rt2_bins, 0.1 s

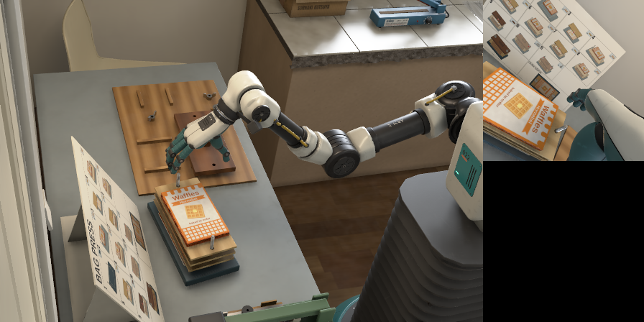R 706 -210 174, 0 0 -100, 99 11 0, 96, tips 15 -22 117, 21 116 118, 4 116 119, -13 117 116, -28 114 95. Base. Camera 1068 904 1251, -29 -69 -67, -95 29 12

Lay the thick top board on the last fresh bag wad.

0 122 111 127 128 128 125 1 128 128 128 128 128 128 128 128 128 128 128 128 128 128 128 128 128 128
